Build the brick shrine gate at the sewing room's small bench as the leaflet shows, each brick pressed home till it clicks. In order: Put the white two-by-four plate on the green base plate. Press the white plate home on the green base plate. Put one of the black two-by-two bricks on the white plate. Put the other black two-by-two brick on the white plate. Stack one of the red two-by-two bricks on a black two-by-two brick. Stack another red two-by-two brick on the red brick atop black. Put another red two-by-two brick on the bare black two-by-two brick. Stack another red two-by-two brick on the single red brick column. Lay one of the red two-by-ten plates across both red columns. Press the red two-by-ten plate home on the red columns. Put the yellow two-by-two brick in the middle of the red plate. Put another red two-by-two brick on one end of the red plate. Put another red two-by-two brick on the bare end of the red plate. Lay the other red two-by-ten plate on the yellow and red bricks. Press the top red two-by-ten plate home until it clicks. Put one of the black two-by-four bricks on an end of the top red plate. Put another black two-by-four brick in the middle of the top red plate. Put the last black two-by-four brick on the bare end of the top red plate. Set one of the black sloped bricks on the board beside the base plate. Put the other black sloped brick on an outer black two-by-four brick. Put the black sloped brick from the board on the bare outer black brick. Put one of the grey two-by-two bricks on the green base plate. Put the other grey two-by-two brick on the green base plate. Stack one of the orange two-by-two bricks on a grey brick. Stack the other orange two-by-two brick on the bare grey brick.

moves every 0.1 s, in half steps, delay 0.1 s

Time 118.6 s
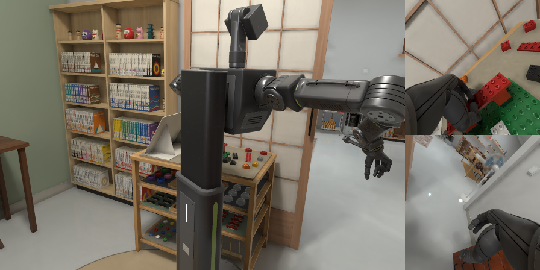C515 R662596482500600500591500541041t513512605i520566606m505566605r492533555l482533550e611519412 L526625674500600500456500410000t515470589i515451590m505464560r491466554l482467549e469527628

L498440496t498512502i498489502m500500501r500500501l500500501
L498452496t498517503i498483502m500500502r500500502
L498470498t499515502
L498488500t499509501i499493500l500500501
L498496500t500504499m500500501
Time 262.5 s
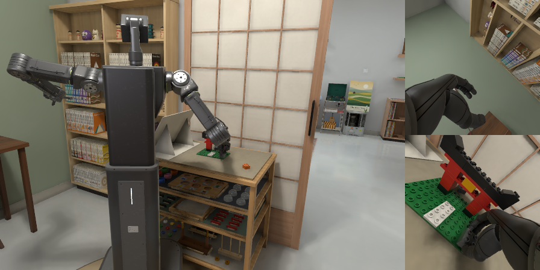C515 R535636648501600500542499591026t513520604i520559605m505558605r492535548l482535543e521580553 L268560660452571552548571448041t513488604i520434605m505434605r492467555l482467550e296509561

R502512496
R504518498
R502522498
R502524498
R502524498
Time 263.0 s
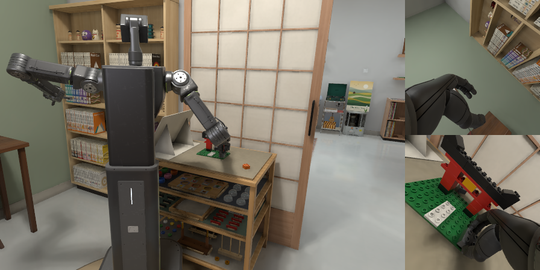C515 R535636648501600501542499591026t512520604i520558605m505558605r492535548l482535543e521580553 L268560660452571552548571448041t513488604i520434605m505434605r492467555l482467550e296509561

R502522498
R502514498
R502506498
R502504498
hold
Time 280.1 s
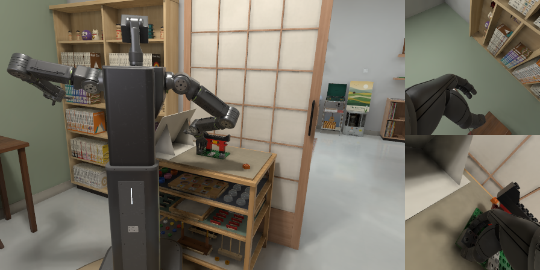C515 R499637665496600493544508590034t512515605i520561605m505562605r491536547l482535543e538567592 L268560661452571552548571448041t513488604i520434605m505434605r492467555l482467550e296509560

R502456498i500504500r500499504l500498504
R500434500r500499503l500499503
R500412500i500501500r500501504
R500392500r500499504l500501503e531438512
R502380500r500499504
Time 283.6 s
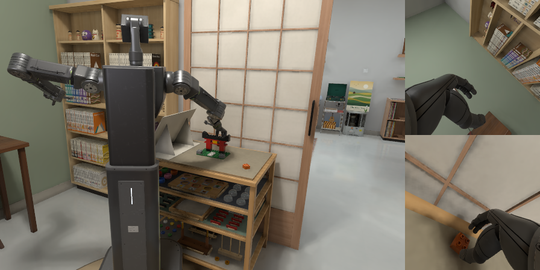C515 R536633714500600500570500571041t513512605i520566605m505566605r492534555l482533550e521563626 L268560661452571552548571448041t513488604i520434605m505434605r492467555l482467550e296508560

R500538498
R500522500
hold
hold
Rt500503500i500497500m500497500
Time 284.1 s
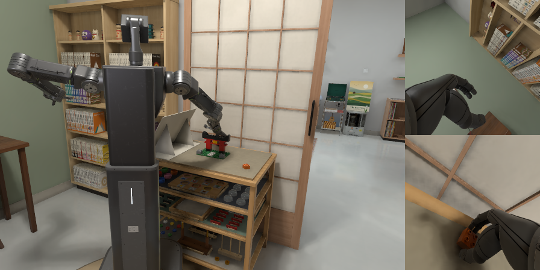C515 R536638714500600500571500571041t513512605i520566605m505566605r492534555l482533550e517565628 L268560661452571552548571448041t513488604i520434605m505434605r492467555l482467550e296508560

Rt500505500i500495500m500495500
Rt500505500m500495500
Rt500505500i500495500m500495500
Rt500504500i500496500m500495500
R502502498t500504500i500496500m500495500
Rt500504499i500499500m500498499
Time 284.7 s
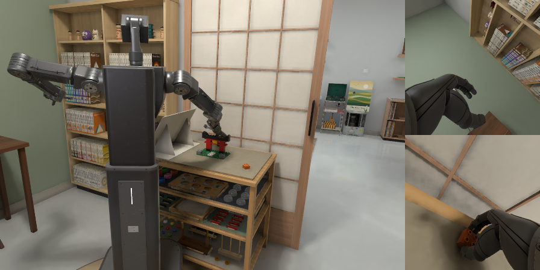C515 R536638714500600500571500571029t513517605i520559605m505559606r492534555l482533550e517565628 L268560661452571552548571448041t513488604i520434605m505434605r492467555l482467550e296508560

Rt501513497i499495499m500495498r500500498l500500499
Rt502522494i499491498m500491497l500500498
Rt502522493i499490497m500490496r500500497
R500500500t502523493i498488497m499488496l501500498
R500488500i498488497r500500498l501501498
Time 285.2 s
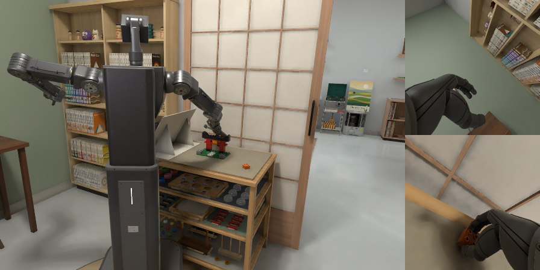C515 R536638714500600500571500571026t513520604i520559605m505559605r492534553l482533548e517565628 L268560661452571552548571448041t513488604i520434605m505434605r492467555l482467550e296508560

R500472498r500500498
R497442492500498500500r500500498l500500498
R491416483500496500500
R478394469500494500500r500500498l500500498
R467386454500492500500e577446449
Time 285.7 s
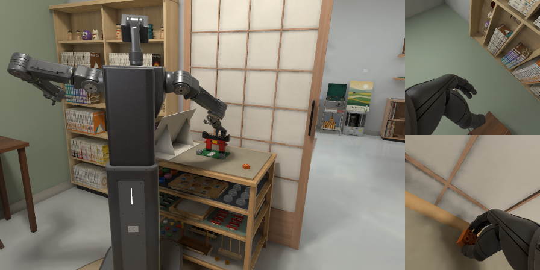C515 R534625712501600501569499572026t513520604i519559605m505558605r492533550l482533545e527561622 L268560661452571552548571448041t513488604i520434605m505434605r492467555l482467550e296508560

R458388441500490502500
R452392433500488502500t501523493r500501498l500501499
R447398426498486502500
R443402422498486502500
R437410416498484502500
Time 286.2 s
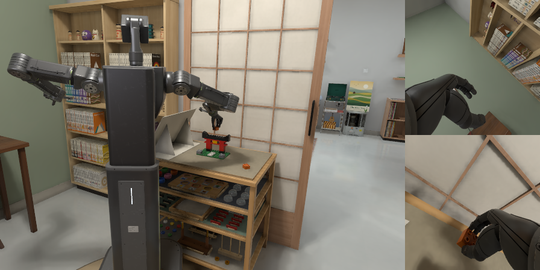C515 R524601698500600501563499578026t512520604i519558605m505558605r492534548l482535543e541549610 L268560661452571552548571448041t513488604i520434605m505434605r492467555l482467550e296509560

R434420410498484502500
R428436403498482502500r499501499
R424458399498482502500
R424500399498480500500
R430540405498482500500
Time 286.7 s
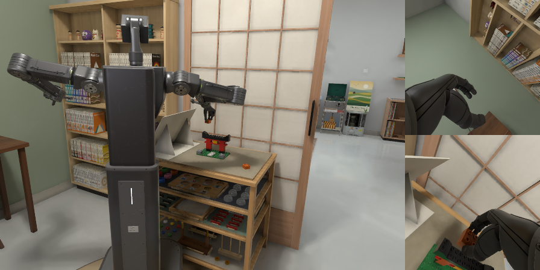C515 R509589678500600501552499585026t512520604i519558605m505558605r491535547l482535543e548540600 L268560660452571552548571448041t513488604i520434605m505434605r492467555l482467550e296509560

R445582422498486502500
R458610443498490502500
R472628462500492502500
R484634475e484548505
R491630483
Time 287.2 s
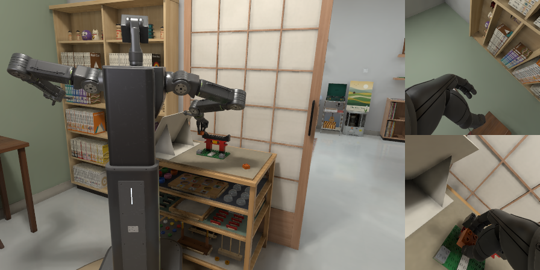C515 R500611666500600501545499589026t512520604i519558605m505558605r491535547l482535543e546547598 L268560661452571552548571448041t513488604i520434605m505434605r492467555l482467550e296509560

R495618490
R498592494
R500564496
R502536498
hold
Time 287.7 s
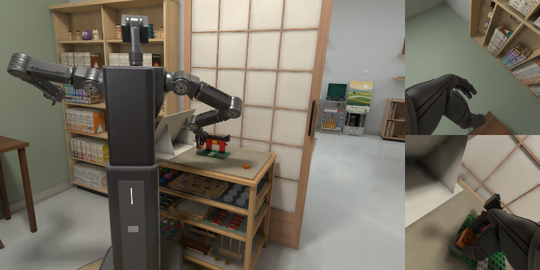C515 R499629665500600501545499589026t512520604i519558605m505558605r491535547l482535543e542556599 L268560661452571552548571448041t513488604i520434605m505434605r492467555l482467550e296509560

hold
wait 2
R500502500500498500500
hold
R500504500
R502506500
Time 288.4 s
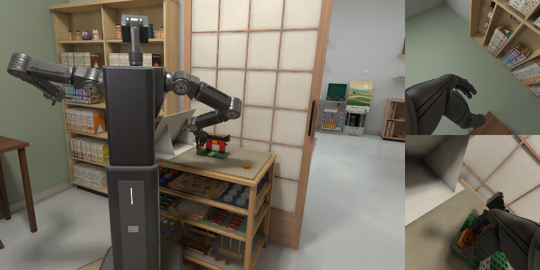C515 R499630665500600501544499590026t512520604i519558605m505558605r491535547l482535543e542556599 L268560661452571552548571448041t513488604i520434605m505434605r492467555l482467550e296509560

R502508500
R502510498
R504508498
hold
hold
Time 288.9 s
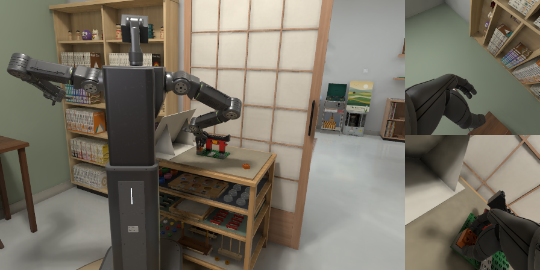C515 R499631665500600501544499590026t512520604i520558605m505558605r491535547l482535543e542557599 L268560660452571552548571448041t513488604i520434605m505434605r492467555l482467550e296509560

R502504502
R500504502
R498504500
R498506496
R500506494
R502510496
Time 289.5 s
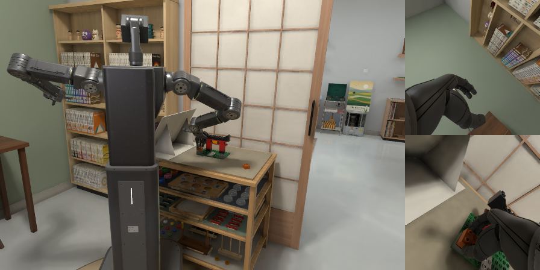C515 R499631665500600501544499590026t512520604i519558605m505558605r491535547l482535543e542557599 L268560661452571552548571448041t513488604i520434605m505434605r492467555l482467550e296509560

R502514498
R502520498
R502522498
R502520498
hold
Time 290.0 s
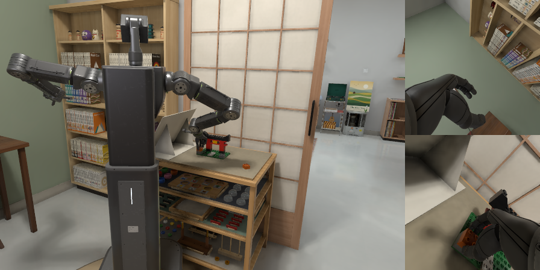C515 R499632665500600501544499590026t512520604i519558605m505558605r491535547l482535543e541558599 L268560660452571552548571448041t513488604i520434605m505434605r492467555l482467550e296509561

R502508498
R502500498
R502500498
hold
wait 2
Rt501512497i500494498m500494498
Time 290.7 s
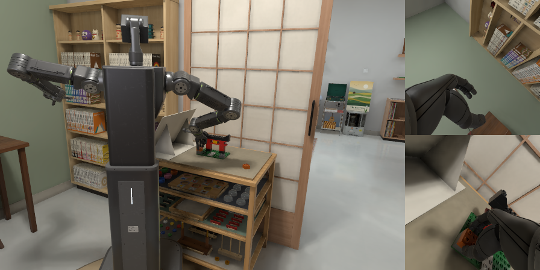C515 R499632665500600501544499590029t512518605i520559605m505559606r491535547l482535543e542557599 L268560661452571552548571448041t513488604i520434605m505434605r492467555l482467550e296509560

Rt500499500i500499500m500499500
Ri500501500m500501500
Rt500499500i500502500m500502500
Rt500499500i500502500m500502500
Rt500498500i500502500m500502500
R500496498t500494500i500505500m500505500r500500501l500500501
R502482498t500495500r500500503
R513464489500502500500t500497500r500499506l500499504
R530446474500508500500l500499503
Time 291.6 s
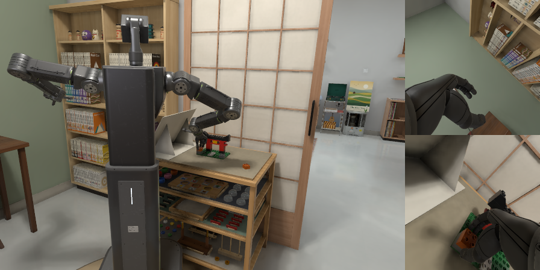C515 R499630665500600501544499590040t512512605i520565605m505565606r491535549l482535544e543555598 L268560661452571552548571448041t513488604i520434605m505434605r492467555l482467550e296509560

R555440453500516500500r500500503
R576448433500524500500r500500502l501499503
R593464420500530500500
R600476414498532500500r500500502
R604488412498534500500l500500501
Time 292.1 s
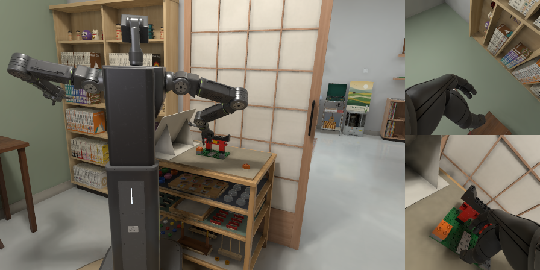C515 R514619653500600501557499582041t512512605i520566605m505566606r491534554l482533549e551536589 L268560660452571552548571448041t513488604i520434605m505434605r492467555l482467550e296509560

R604494410498534500500r500500501
R604500410500534500500
R604504410500534500500
R604508410500534500500
R606512411498534500500
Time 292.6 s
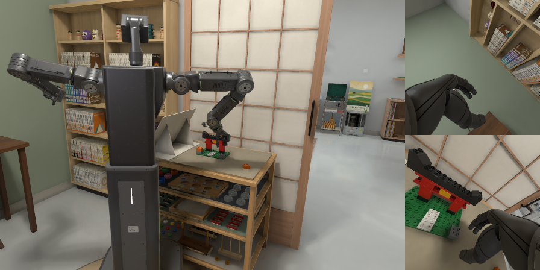C515 R536618634500600501576500565041t512512605i520566605m505566606r491534555l482533550e552516584 L268560661452571552548571448041t513488604i520434605m505434605r492467555l482467550e296509560

R604516410498532500500
R604522410498532498500
R600528414498532498500
R591534422498530500500
R574536437500524500500
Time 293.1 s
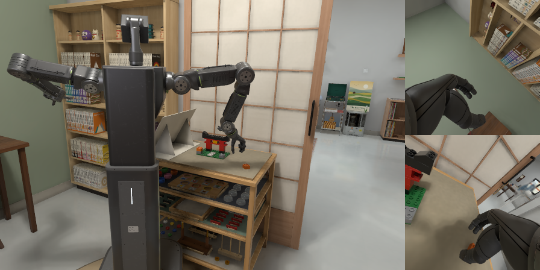C515 R559622615500600500590500544041t512512605i520566605m505566606r491534555l482533550e551510582 L268560661452571552548571448041t513488604i520434605m505434605r492467555l482467550e296509560

R549536457500516500500
R528528476
hold
hold
hold
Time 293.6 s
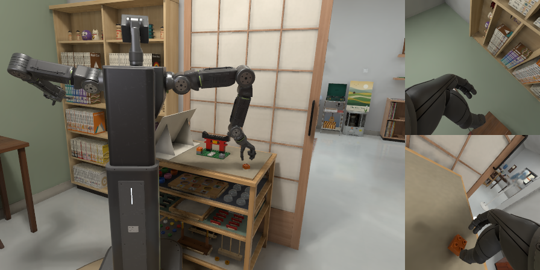C515 R568628608500600500593500536041t512512605i520566605m505566606r491534555l482533550e552514582 L269560661452571552548571448041t513488604i520434605m505434605r492467555l482467550e296509560

hold
hold
hold
R498504500
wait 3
R500510498
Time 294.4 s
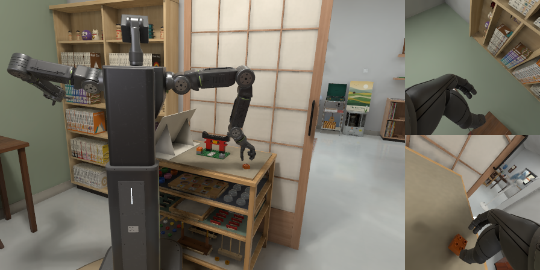C515 R567628608500600500593500536041t512512605i520566605m505566606r491534555l482533550e552514582 L268560661452571552548571448041t513488604i520434605m505434605r492467555l482467550e296509560

R500522498
R500540498
R500552498
R500550498
R500538498
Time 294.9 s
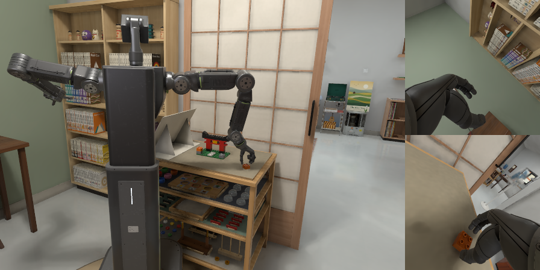C515 R567636608500600500593500536041t512512605i520566605m505566606r491534555l482533550e552521583 L268560661452571552548571448041t513488604i520434605m505434605r492467555l482467550e296509560

R500522498
hold
hold
R500504500t500503500i500497500m501497500
Rt500505500i500495500m501494500
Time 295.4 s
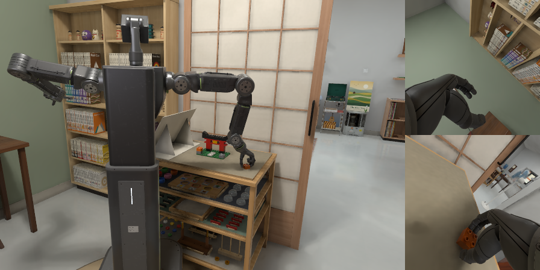C515 R567638608500600500593500536041t512512605i520566605m505566606r491534555l482533550e552524583 L268560660452571552548571448041t513488604i520434605m505434605r492467555l482467550e296509560

Rt500505500i500495500
Rt500505500i500495500m500494500
Rt500505500i500495500m500494500
Rt501500500i500495500m500497500
Rt501505499i500498500m500497499
Rt501515496i499495498m499494497r500500498l500500499
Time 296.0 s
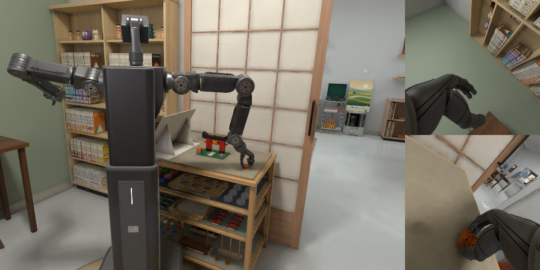C515 R567638608500600500593500536029t512516605i520558606m506558606r491534555l482533550e552524583 L268560661452571552548571448041t513488604i520434605m505434605r492467555l482467550e296509560

Rt502523494i499492498m499491496l501500498
Rt502524493i499490497m499489496r500500498
R500500498i499489497m500488496r500500498l501501498
R496488502500498500500i499488497r500500498l501500498
R491476509500494500500r500500498l500500498
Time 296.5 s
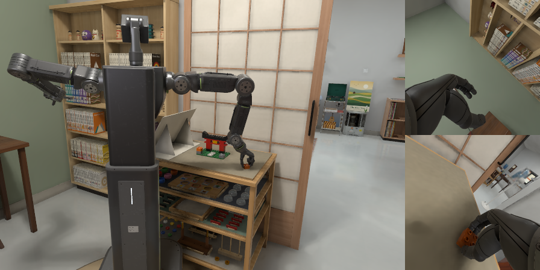C515 R567638608500600500593500536026t513519604i520558605m506558605r491534553l483533547e552523583 L268560661452571552548571448041t513488604i520434605m505434605r492467555l482467550e296509560

R474462530500484500500r500500498l500500498
R457456553500472500500
R439458572500460500500i498489497r500500498l500501498
R433464582500454500500
R430474586502452500500r500501498
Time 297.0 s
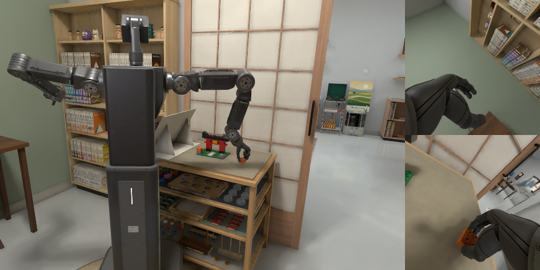C515 R559630618500600500585500552026t513519604i520558605m506558605r492534550l482534544e552518583 L268560660452571552548571448041t513488604i520434605m505434605r492467555l482467550e296509560

R430482588502452500500
R428490588502452500500
R428496588502452502500
R431506582502454502500t501523493r500501499l500501499
R437512574502458502500
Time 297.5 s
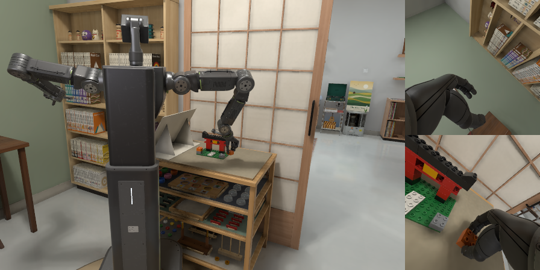C515 R543626637500600500561500579026t513519604i520558605m506558605r492535548l482534544e552522584 L268560661452571552548571448041t513488604i520434605m505434605r492467555l482467550e296509560

R454520557502468500500
R470522538502480500500
R485518519
hold
hold
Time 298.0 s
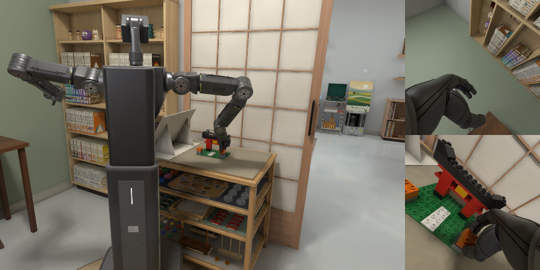C515 R535630647500600501545500589026t512519604i520558605m506558606r492536547l482535543e552529586 L268560661452571552548571448041t513488604i520434605m505434605r492467555l482467550e296509560

hold
hold
hold
R502502496
hold
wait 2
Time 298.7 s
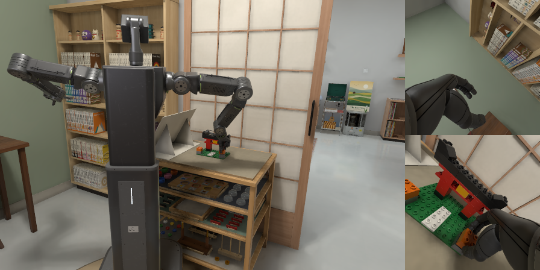C515 R535630647500600501545499589026t512519604i520558605m506558606r492536547l482535543e552529586 L268560661452571552548571448041t513488604i520434605m505434605r492467555l482467550e296509560

R500502498500498500500
R500504500500496500500
R502506500
R502510500
R502510500
R502510500
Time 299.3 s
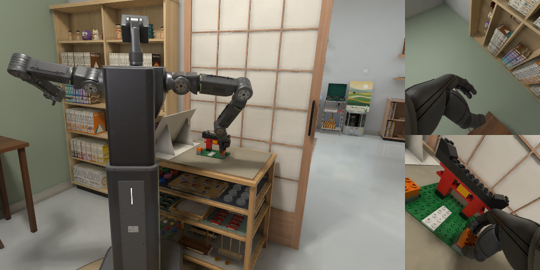C515 R535631647500600501544500590026t512519604i520558605m506558606r492536547l482535543e552530587 L268560661452571552548571448041t513488604i520434605m505434605r492467555l482467550e296509560

R504506498
R504506496
R504506498t503523493r500501499
R502506502
R500506502
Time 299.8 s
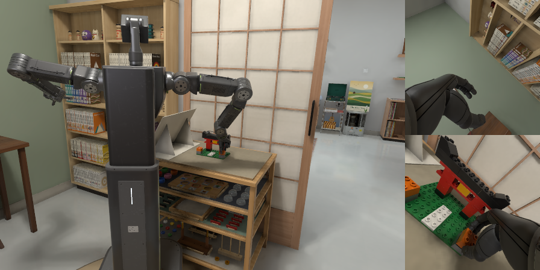C515 R535631648499600501544500590026t512519604i520558605m506557606r492536547l482535543e552530587 L268560661452571552548571448041t513488604i520434605m505434605r492467555l482467550e296509560

R496506500
R498506496
R498506494
R500510494
R502516496
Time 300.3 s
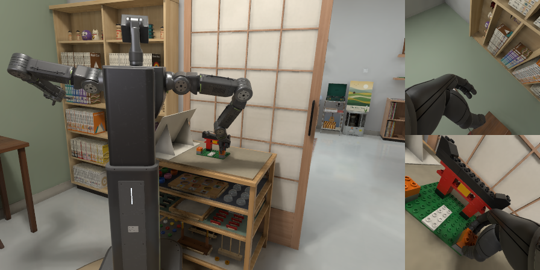C515 R535632647500600501544499590026t512519604i520558605m506558606r492537547l482535543e552531587 L268560661452571552548571448041t513488604i520434605m505434605r492467555l482467550e296509560

R502520498
R502522498
hold
hold
R500508498
R500502498
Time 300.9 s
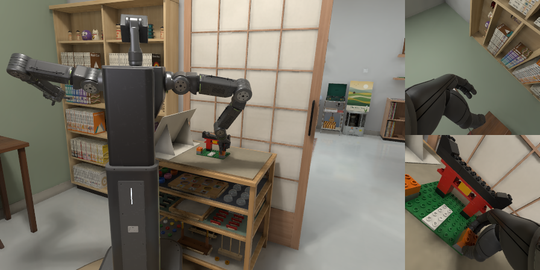C515 R535632647500600501544499590026t512519604i520558605m506558605r492537547l482535543e552532587 L268560660452571552548571448041t513488604i520434605m505434605r492467555l482467550e296509560

R500500498
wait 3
Rt501512498i500494499m499494498
Rt500499500i500499500m500499500
Ri500501500m500501500
Rt500499500i500502500m500501500
Rt500499500i500502500m500502500
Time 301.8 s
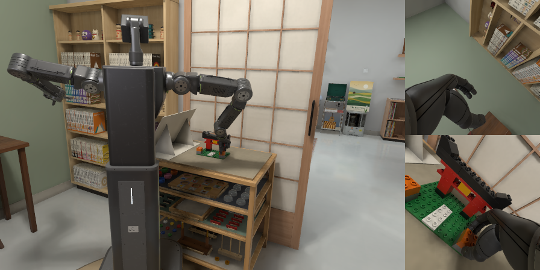C515 R535632647500600501544500590031t512517605i520560606m506560606r492537547l482535543e552531587 L268560661452571552548571448041t513488604i520434605m505434605r492467555l482467550e296509560

Rt500498500i500502500m500502500
hold
Rt500499500m500502500r500499501l500500501
R500496498t501496500i500504500m500505500
R500482498t501497500i500504500r500499504l500498504
R497458492m500503499r500497504l500499503
R487430483r500499505l501499505
